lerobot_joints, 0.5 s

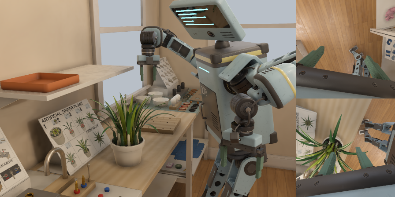R joints 138 42 -103 116 -60 86 154, 364 -160 409, 2 7 -100, -99 -11 -3, 54. L joints 56 133 -73 136 97 -57 45, 137 524 227, -1 2 -100, 63 -78 -2, 110. Torso joints 505. Base. Camera 517 1375 686, -9 -97 -24, -99 10 -2
{"right_j1.pos": 137.6, "right_j2.pos": 42.4, "right_j3.pos": -103.1, "right_j4.pos": 115.7, "right_j5.pos": -60.2, "right_j6.pos": 86.0, "right_j7.pos": 153.7, "right_grip.pos": 49, "left_j1.pos": 55.5, "left_j2.pos": 132.7, "left_j3.pos": -72.8, "left_j4.pos": 136.3, "left_j5.pos": 97.2, "left_j6.pos": -57.4, "left_j7.pos": 45.4, "left_grip.pos": 100, "t1.pos": 505.1, "forward.pos": 0.0, "left.pos": 0.0, "turn_left.pos": 0.0}

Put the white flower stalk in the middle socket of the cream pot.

{"right_j1.pos": 140.6, "right_j2.pos": 52.8, "right_j3.pos": -102.1, "right_j4.pos": 125.9, "right_j5.pos": -58.4, "right_j6.pos": 88.9, "right_j7.pos": 154.8, "right_grip.pos": 100, "left_j1.pos": 55.6, "left_j2.pos": 132.8, "left_j3.pos": -72.7, "left_j4.pos": 136.3, "left_j5.pos": 97.3, "left_j6.pos": -57.4, "left_j7.pos": 45.4, "left_grip.pos": 100, "t1.pos": 504.9, "forward.pos": 0.0, "left.pos": 0.0, "turn_left.pos": 0.0}
